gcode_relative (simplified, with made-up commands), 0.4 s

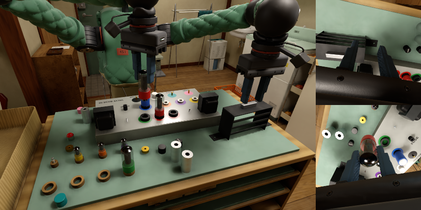R 813 -40 263, 0 -1 -100, -74 -67 1, 31. L 908 246 209, 0 0 -100, 0 -100 0, 36. Base. Camera 1303 -129 470, -83 22 -51, 25 97 0

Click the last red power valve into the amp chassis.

T1 G91 G1 X-52.2 Y74.1 Z1.3 A0.0 B0.0 C0.0 S19.4
T2 G91 G1 X0.0 Y0.4 Z-0.1
